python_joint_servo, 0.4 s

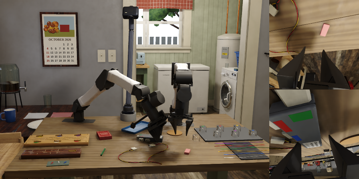R joints 58 53 56 41 77 -22, 345 195 15, 7 54 -84, -99 11 -1, 75. L joints 0 42 51 77 87 -12, 504 300 101, 18 -6 -98, 21 98 -2, 45. Camera 1764 222 537, -98 -10 -19, -10 99 0
right.servo_j([1.008, 0.919, 0.970, 0.717, 1.336, -0.391])
right.gripper.move(0.075)
left.servo_j([-0.004, 0.725, 0.897, 1.341, 1.510, -0.208])
left.gripper.move(0.045)

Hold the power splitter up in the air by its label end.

right.servo_j([1.008, 0.919, 0.973, 0.713, 1.335, -0.391])
right.gripper.move(0.035)
left.servo_j([-0.004, 0.725, 0.897, 1.338, 1.510, -0.208])
